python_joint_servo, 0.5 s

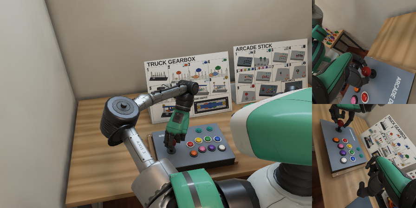R joints 85 74 -74 133 -103 60 -158, 420 -147 126, 0 1 -100, 76 65 1, 29, tips 16 17 107, 16 77 107, 6 44 75, -10 40 66, -21 39 60. L joints 113 27 -112 89 119 -111 -157, 431 149 104, -1 0 -100, 82 -57 -1, 29, tips 12 -25 124, 24 -71 126, 5 -68 125, -10 -43 56, -22 -42 51. Torso joints 238. Base. Camera -159 308 789, 77 -13 -63, -18 -98 -2
right.servo_j([1.490, 1.284, -1.299, 2.327, -1.795, 1.045, -2.760])
right.gripper.move(0.029)
right.move_thumb(0.016, 0.017, 0.107)
right.move_index(0.016, 0.077, 0.107)
right.move_middle(0.006, 0.044, 0.075)
right.move_ring(-0.010, 0.040, 0.066)
right.move_little(-0.021, 0.039, 0.060)
left.servo_j([1.976, 0.474, -1.949, 1.552, 2.078, -1.940, -2.736])
left.gripper.move(0.029)
left.move_thumb(0.012, -0.025, 0.124)
left.move_index(0.024, -0.071, 0.126)
left.move_middle(0.005, -0.068, 0.125)
left.move_ring(-0.010, -0.043, 0.056)
left.move_little(-0.022, -0.042, 0.051)
torso.move(0.238)
base.move(0.000, 0.000, 0.000)

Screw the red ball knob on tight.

right.servo_j([1.491, 1.285, -1.299, 2.328, -1.795, 1.045, -2.760])
right.move_thumb(0.015, 0.017, 0.107)
left.servo_j([1.969, 0.663, -1.965, 1.509, 2.380, -1.655, -2.033])
left.gripper.move(0.041)
left.move_thumb(0.014, -0.019, 0.124)
left.move_index(0.024, -0.076, 0.126)
left.move_middle(0.006, -0.075, 0.124)
left.move_ring(-0.010, -0.039, 0.061)
left.move_little(-0.021, -0.040, 0.057)
